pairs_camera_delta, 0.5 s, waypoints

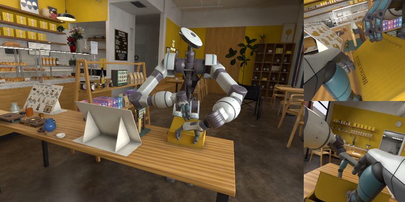R 255 128 1262, 13 91 -39, -31 -34 -89, 53, tips 22 21 153, 30 92 154, 6 96 154. L 224 244 1159, -11 83 54, 93 28 -24, 80, tips 20 -8 153, 29 -108 155, 6 -108 154. Base. Camera 530, 4 -98 -21

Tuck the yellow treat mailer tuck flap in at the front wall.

R: position x=-1 y=+14 z=+1 rotation rx=-5.8 ry=-0.9 rz=+2.0 grip=-15 thumb thumb_x=-1 thumb_y=+4 thumb_z=+0 index index_x=+0 index_y=+0 index_z=+0 middle middle_x=+0 middle_y=+1 middle_z=+0 | L: position x=+0 y=+1 z=+1 rotation rx=+0.1 ry=-0.1 rz=-0.1 thumb thumb_x=+3 thumb_y=-1 thumb_z=+1 index index_x=+0 index_y=+0 index_z=+0 middle middle_x=+0 middle_y=+0 middle_z=+0 | base forward=+0 left=+0 turn_left=+0.0
